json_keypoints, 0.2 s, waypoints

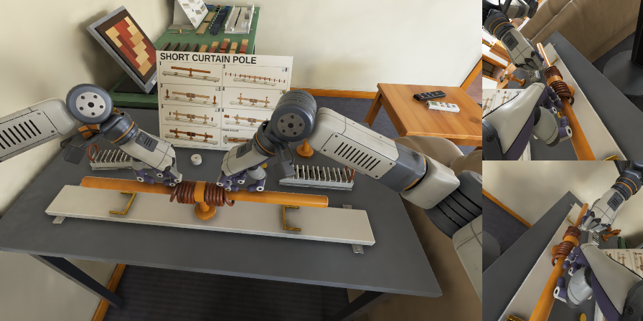R 453 34 117, 0 -11 -99, 0 99 -11, 9, tips 17 30 106, 18 64 107, 7 43 74, -10 40 66, -21 39 60. L 454 232 117, 0 10 -99, 0 99 10, 9, tips 18 -30 106, 18 -64 107, 6 -43 74, -10 -40 66, -21 -39 60. Base. Camera 130 8 558, 69 7 -72, 10 -100 0
{"right": {"points": [453.0, 47.0, 236.2, 453.0, 19.9, 118.4, 453.0, 48.3, 115.3], "thumb": [17.0, 30.1, 105.8], "index": [17.6, 63.9, 107.5], "middle": [6.6, 43.4, 74.0], "ring": [-9.7, 40.0, 66.3], "little": [-21.0, 39.4, 59.5]}, "left": {"points": [453.3, 219.9, 236.5, 453.6, 246.9, 118.7, 453.5, 218.0, 115.6], "thumb": [17.7, -29.6, 106.4], "index": [17.6, -64.1, 107.4], "middle": [6.2, -43.3, 73.9], "ring": [-9.7, -40.4, 66.3], "little": [-21.5, -39.0, 59.6]}, "base": [0.0, 0.0, 0.000]}

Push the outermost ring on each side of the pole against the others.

{"right": {"points": [452.9, 47.1, 236.1, 452.9, 19.7, 118.4, 452.9, 48.9, 115.2], "thumb": [17.0, 29.4, 106.2], "index": [17.5, 64.5, 107.4], "middle": [6.5, 43.6, 73.7], "ring": [-9.7, 40.0, 66.0], "little": [-20.7, 39.5, 59.6]}, "left": {"points": [453.3, 219.8, 236.3, 453.5, 247.2, 118.5, 453.4, 217.4, 115.4], "thumb": [17.8, -29.7, 105.8], "index": [17.7, -64.9, 107.4], "middle": [6.2, -43.5, 73.7], "ring": [-9.8, -39.8, 65.6], "little": [-21.5, -39.0, 59.7]}, "base": [-0.1, 0.0, 0.000]}
